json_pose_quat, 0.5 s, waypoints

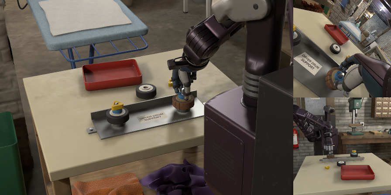R 408 -75 55, 0 1 -100, 98 -20 -1, 31, tips 13 17 104, 20 61 105, 5 61 105, -8 34 56, -18 32 50. Base. Camera -524 557 661, 76 -43 -48, -51 -86 -5
{"arm": {"position": [0.408, -0.075, 0.055], "rotation": [0.004, -0.776, -0.631, -0.001], "gripper": 0.031, "thumb": [0.013, 0.017, 0.104], "index": [0.020, 0.061, 0.105], "middle": [0.005, 0.061, 0.105], "ring": [-0.008, 0.034, 0.056], "little": [-0.018, 0.032, 0.050]}, "base": [0.000, 0.000, 0.000]}

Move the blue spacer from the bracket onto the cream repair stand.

{"arm": {"gripper": 0.016, "thumb": [0.013, 0.024, 0.104], "index": [0.020, 0.051, 0.105], "middle": [0.005, 0.051, 0.105], "ring": [-0.008, 0.034, 0.055], "little": [-0.018, 0.033, 0.051]}}
